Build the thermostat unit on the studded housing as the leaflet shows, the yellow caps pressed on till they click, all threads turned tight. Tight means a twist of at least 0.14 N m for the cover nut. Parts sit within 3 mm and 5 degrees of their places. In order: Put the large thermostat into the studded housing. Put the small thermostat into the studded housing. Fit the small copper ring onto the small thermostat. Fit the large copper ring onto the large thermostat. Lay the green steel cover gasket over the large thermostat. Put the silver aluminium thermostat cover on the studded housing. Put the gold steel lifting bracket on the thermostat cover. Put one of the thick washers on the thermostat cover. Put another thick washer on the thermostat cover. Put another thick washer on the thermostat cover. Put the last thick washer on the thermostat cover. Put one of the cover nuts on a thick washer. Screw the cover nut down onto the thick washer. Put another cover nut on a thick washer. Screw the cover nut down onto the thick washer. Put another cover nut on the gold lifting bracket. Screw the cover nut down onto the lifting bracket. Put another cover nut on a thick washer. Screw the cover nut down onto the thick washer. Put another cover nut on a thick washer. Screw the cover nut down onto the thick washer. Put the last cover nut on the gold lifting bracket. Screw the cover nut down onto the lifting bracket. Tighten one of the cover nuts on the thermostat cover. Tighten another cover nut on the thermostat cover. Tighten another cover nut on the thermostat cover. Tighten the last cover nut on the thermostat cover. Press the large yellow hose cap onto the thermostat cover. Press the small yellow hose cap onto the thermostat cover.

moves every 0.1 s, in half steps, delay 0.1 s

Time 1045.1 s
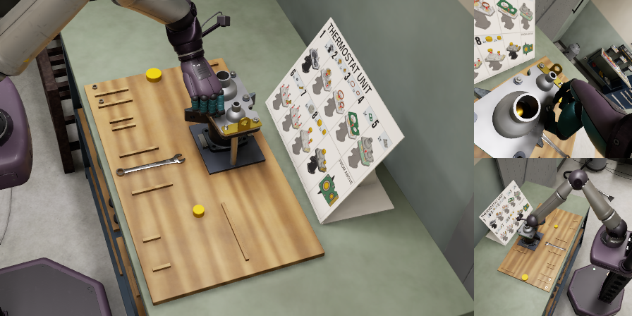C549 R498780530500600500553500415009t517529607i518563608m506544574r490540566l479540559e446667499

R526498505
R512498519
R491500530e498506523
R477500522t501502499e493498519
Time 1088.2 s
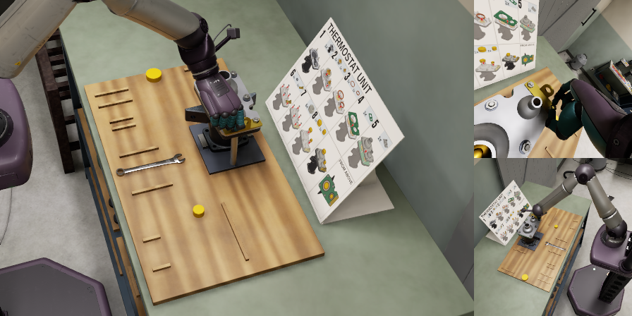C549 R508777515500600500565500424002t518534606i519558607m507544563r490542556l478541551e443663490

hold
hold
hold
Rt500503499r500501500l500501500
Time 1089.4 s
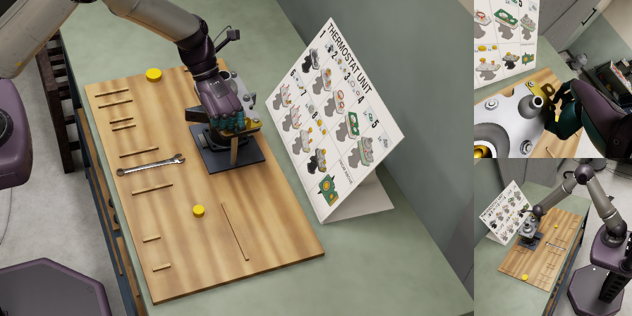C549 R508778515500600500564500423008t518531606i518563607m507544567r490540559l478539553e443663490

R515510487500516503500t500499500m500500506l500500503
R520506497r500500502l500500502
R506502514r500500502
R487500529r500500502l500500502
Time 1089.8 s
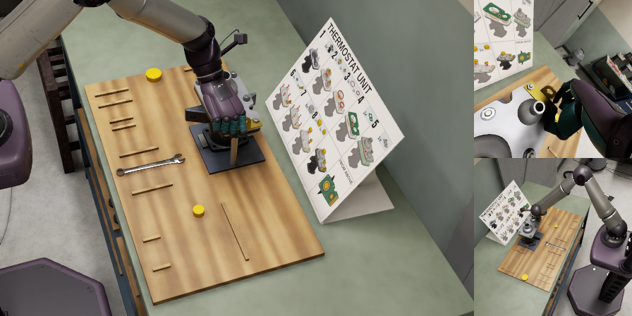C549 R510780514499600500559501419010t518529607i518564607m507544573r490540562l478539557e446665491

R474498522t500502499r500500502
R472498504t500501500r500500502l501500502
R473498488r500500502
R473500482i500499500
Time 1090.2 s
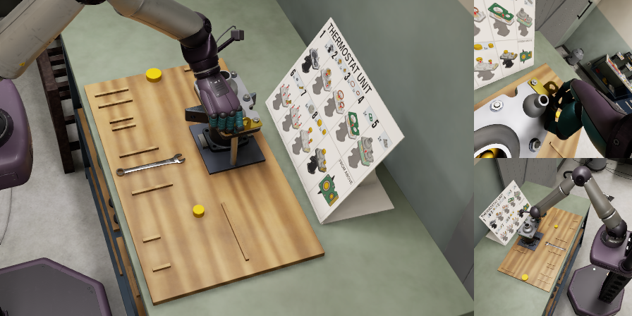C549 R507780517499600500558500419009t518530606i517565608m507544573r490540565l479539559e445665492

R488498472i500497500
R512498464
R525498474
R525500494m499500501
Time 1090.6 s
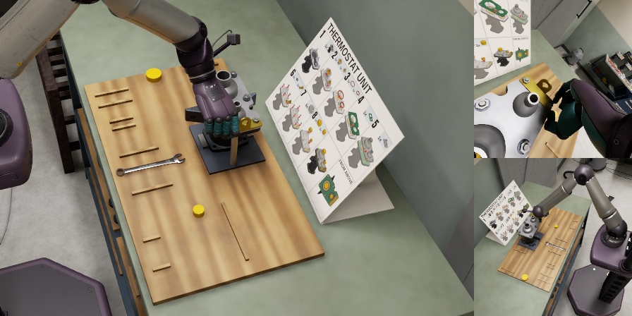C549 R506780513499600500558501419008t518530606i518563608m507544573r490540566l479539559e444664491

R523500508i500501500
R524500515
R509500525
R490498534
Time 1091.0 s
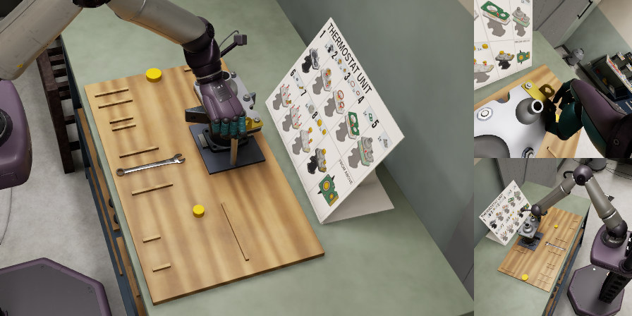C549 R509780514499600500559501419010t516529607i518564608m506544574r490540566l479539559e446666491

R475498521t502501499
R470498502t501500500
R473498488t499500500i500499500
R471500484t499500500i500497499
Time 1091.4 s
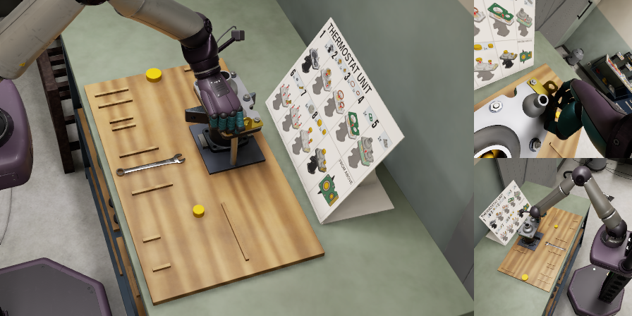C549 R507780517499600500558500419010t518530606i518567609m506544574r490540566l479539559e445665492

R488500475i500496499
R510500466i500495499
R525500474i500497499
R525500494i500499500
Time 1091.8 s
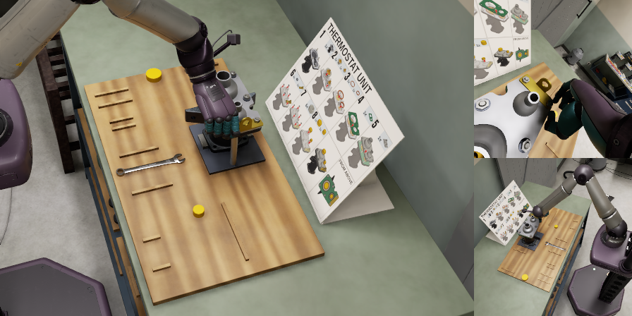C549 R506780513499600500558501419008t517530606i518563608m506543574r490540566l479539559e444664491

R523498508i500501500
R522498515
R506498525
R490498534t503501499
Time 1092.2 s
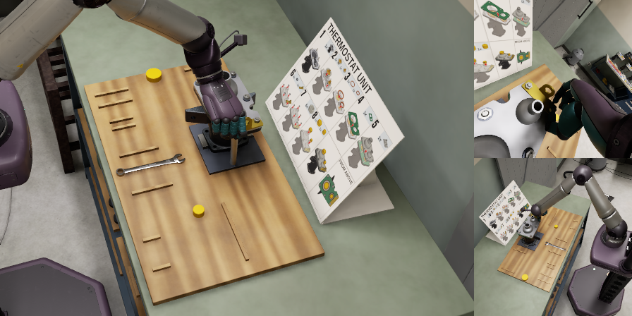C549 R510780514499600500559501419010t516529607i518565608m506544574r490540566l479539559e446666491

R475498523
R471500508501500499500t501501500i501495499
R467500497t499500500i501491497
R469500492t499500500i502488496
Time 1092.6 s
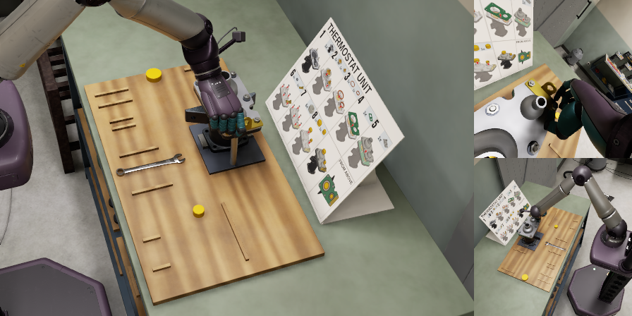C549 R507779515500600500558500418013t518530606i517572610m506544574r490540566l479539559e445665492

R487500479i502487495
R506500470i502486494
R519500480i502486494
R521498498
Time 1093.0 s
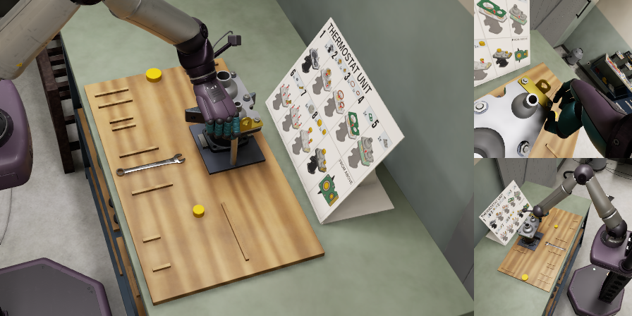C549 R506780512500600500558500419008t517530606i518562607m506543574r490540566l479539559e444664490

R523500508i500502501
R523500513t501501499i499506502
R506500525t502502500i499506503
R488498533
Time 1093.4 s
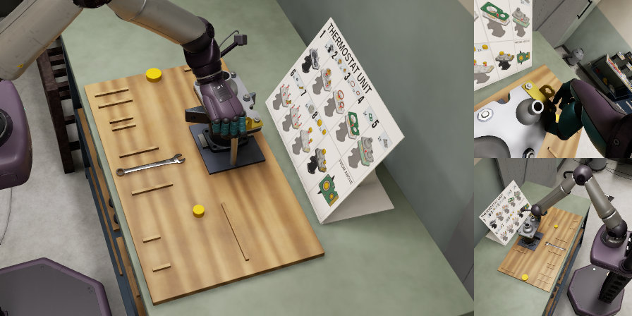C549 R509780514500600500558500419009t516529607i518561606m506544574r490540566l479539559e446666490

R474498522
R472498501
R474498484
R474500478t500499500
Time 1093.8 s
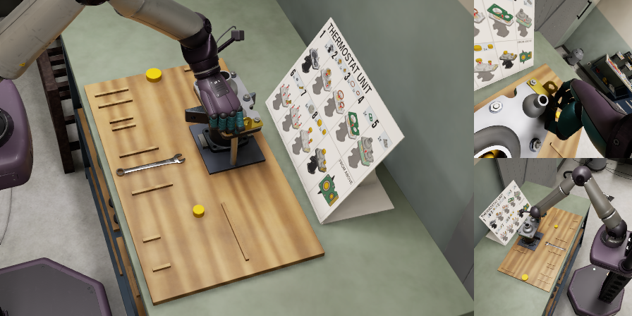C549 R507780516500600500558500419009t518531607i518566609m506544574r490540566l479539559e445665492

R478500482i500497499
Ri500497499
hold
hold
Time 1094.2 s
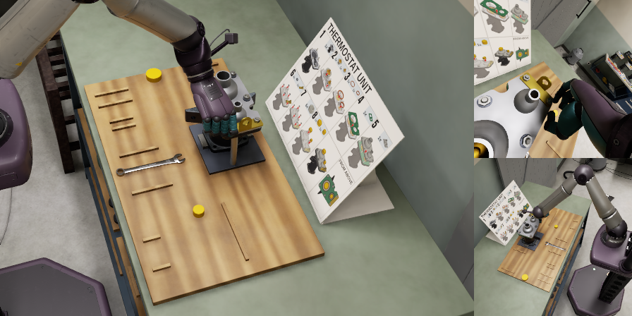C549 R504780514500600500558500419009t518530607i518564607m506543574r490540566l479539559e444664491

Ri500500499
Ri499500500
Ri500500501
R500498497i500500501
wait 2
R514498488i500500499
R525498482
R531498485500498500500
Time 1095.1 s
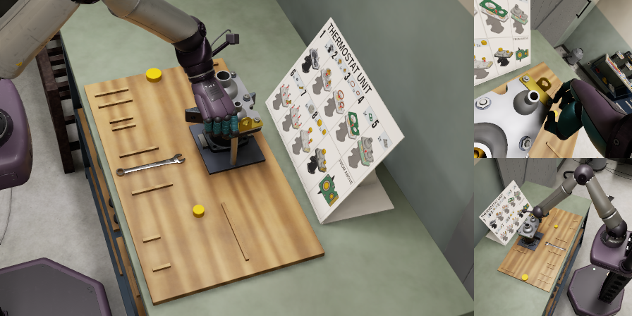C549 R506780513500600500558500419009t518530607i518564608m506543574r490540566l479539559e444664490

R524498498500496500500
R523498505t500501500
R524498509
R509500520
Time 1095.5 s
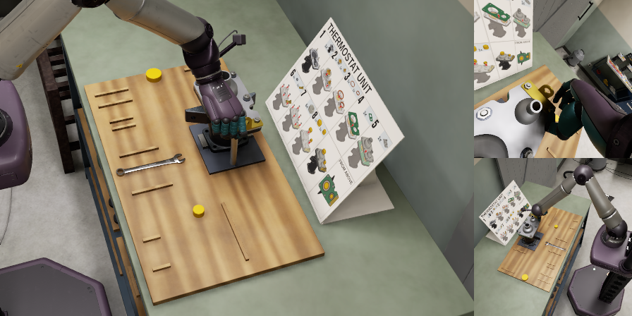C549 R510779514500600500560500420011t516528608i518564608m506544574r490540566l479539559e446666490

R488498530t502503498
R472498521t501503498
R470498502
R471498487t499500500
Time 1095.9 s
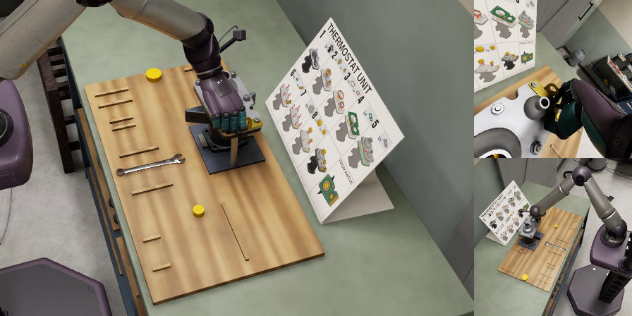C549 R508779517500600500560500420009t518531606i518565608m506544574r490540566l479539559e445665492

R474500481
R491500472t500499501i500497500
R512500464
R525498474
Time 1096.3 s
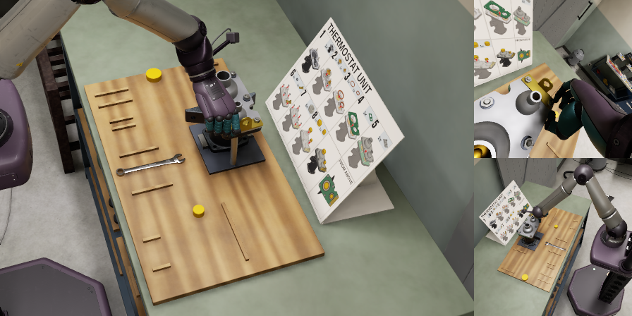C549 R506779513500600500560500420009t518530607i518564608m506544574r490540566l479539559e444664490

R524498495
R524498509i500500499
R524498515
R511500524t503502499
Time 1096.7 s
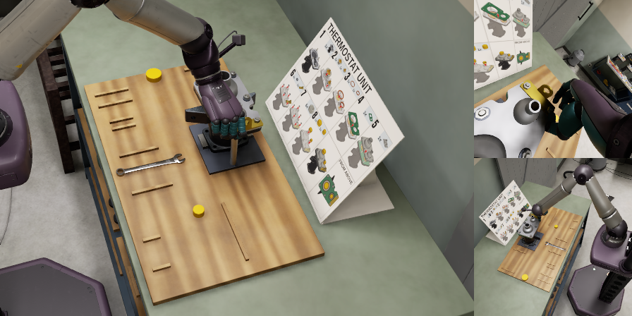C549 R510779514500600500560500420011t516528608i518564607m506544574r490540566l479539559e446666490

R490498531t502503498
R474498522t501503498i500500501
R470498502t500501499
R473498485
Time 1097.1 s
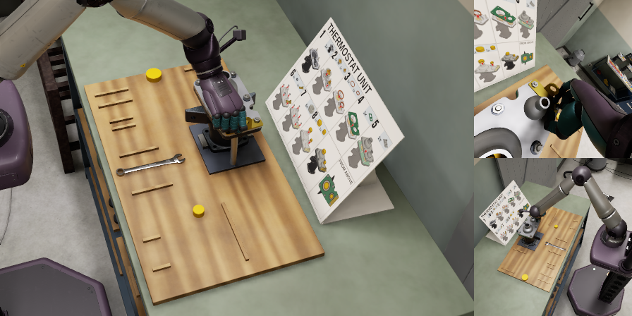C549 R508779517500600500560500420008t518531606i518565608m506544574r490540566l479539559e445665492

R474500481
R489500471t499499501
R510500463i500497499
R525498474i500498499
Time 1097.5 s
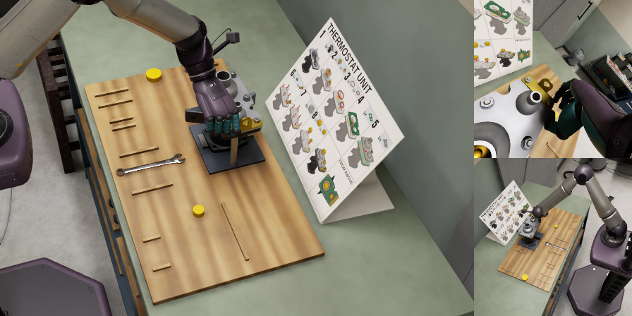C549 R506779513500600500560500420009t517530606i518564608m506544574r490540566l479539559e444664490

R524498495
R523498511
R524498515t502501499
R511500527t504502499
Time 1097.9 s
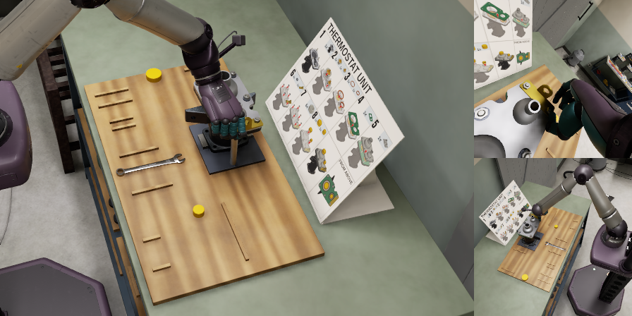C549 R509779513500600500560500420010t514528608i518563608m506544574r490540566l479539559e445665489

R492500531t504503498
R475498521
R470498502t500501500
R471498487t499500500
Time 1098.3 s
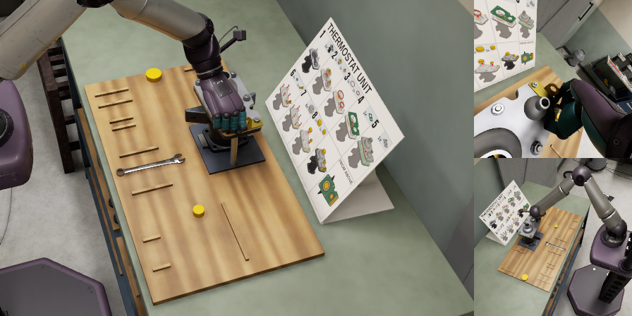C549 R508779517500600500560500420008t519531606i518564608m506544574r490540566l479539559e446666492

R474498481e486486500
R489498471t499499500i500498499
R509498464
R523500475
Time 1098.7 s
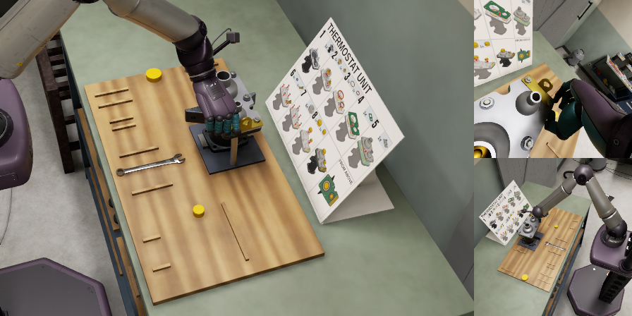C549 R506779513500600500560500420009t517530606i518564608m506544574r490540566l479539559e444664491

R525500494
R524500509
R524498515t502501500
R511498527
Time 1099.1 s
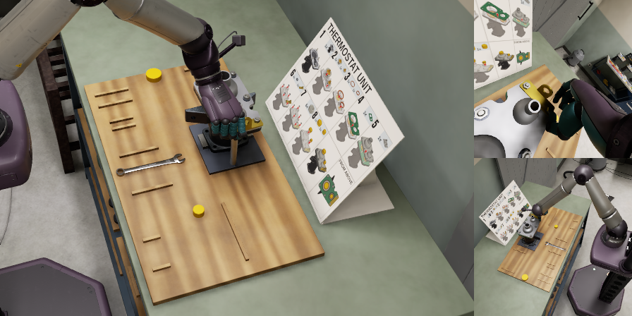C549 R509779513500600500560500420010t514529607i518564608m506544574r490540566l479539559e445665490

R491498533t504502499
R475498521t503502499
R472498501t501501499
R475498482t499500500
